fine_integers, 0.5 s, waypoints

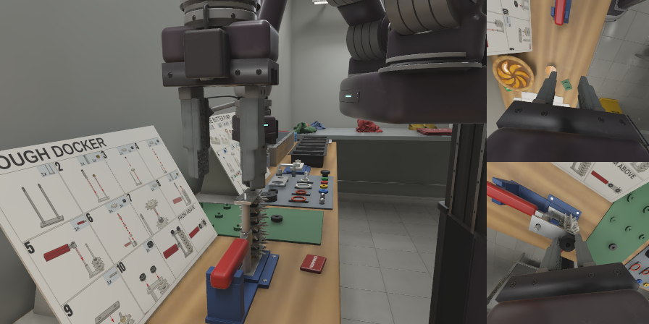R 328 116 170, 0 1 -100, 53 -85 -1, 29. L 314 420 263, 0 0 -100, -99 11 0, 42. Base. Camera 246 719 326, 16 -97 -19, -99 -16 -2
32775,11619,17041,-30143,-8567,-116,2899,31354,41992,26345,-20930,23428,-60,4219,0,0,0

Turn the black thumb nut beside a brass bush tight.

32657,11694,17014,-30449,7458,-27,2675,31322,42027,26339,-20928,23405,-39,4219,1,-8,5
